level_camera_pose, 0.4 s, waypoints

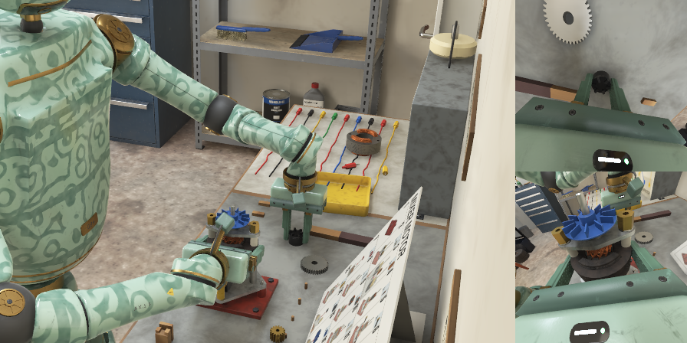R -31 716 1069, 26 29 92, 96 1 -28, 94. L 100 804 1251, 0 100 -1, -95 0 30, 31. Base. Camera 823, 1 46 89, 100 -2 0
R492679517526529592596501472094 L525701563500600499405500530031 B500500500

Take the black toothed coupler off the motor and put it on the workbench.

R492680517526530592596501472074 L525701563500600499405500530046
